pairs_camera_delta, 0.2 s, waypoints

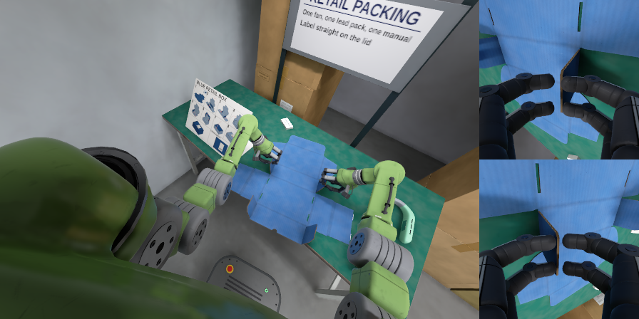R 390 103 810, -43 22 88, -77 -59 -24, 6, tips 18 -10 127, 18 11 129, -18 11 129, -18 -12 129. L 166 8 874, 53 60 60, -73 -3 68, 6, tips 18 9 125, 18 -13 129, -18 -13 130, -18 12 129. Base. Camera 794, 0 -58 -81

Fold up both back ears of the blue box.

R: position x=-22 y=-7 z=+9 rotation rx=+3.4 ry=-4.7 rz=+0.3 grip=+11 thumb thumb_x=+0 thumb_y=-8 thumb_z=+6 index index_x=+0 index_y=+4 index_z=+2 middle middle_x=+0 middle_y=+4 middle_z=+2 ring ring_x=+0 ring_y=-4 ring_z=+2 | L: position x=+22 y=+15 z=-2 rotation rx=-1.6 ry=+5.8 rz=-0.4 grip=+9 thumb thumb_x=+0 thumb_y=+7 thumb_z=+6 index index_x=+0 index_y=-3 index_z=+1 middle middle_x=+0 middle_y=-3 middle_z=+1 ring ring_x=+0 ring_y=+3 ring_z=+2 | base forward=+0 left=+0 turn_left=+0.0
